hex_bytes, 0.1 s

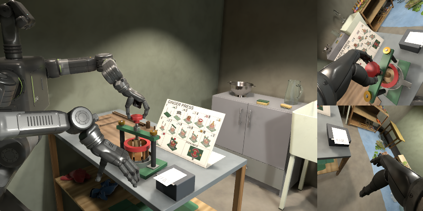R -126 444 703, 0 100 0, 100 0 -4, 96, tips 15 -12 123, 21 106 124, 4 106 125, -13 107 122, -28 104 102. L -97 380 1128, -1 100 2, -97 -1 -25, 53, tips 16 -12 124, 24 -79 125, 6 -80 125, -10 -43 56, -22 -42 51. Base. Camera 1434, 0 28 96, 100 -1 0

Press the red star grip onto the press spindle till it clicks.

8008008008008008000008008008008008008008008008008008008008008008008017FF82B8008008009BD800800800800800800800800800800800800800800800800800800
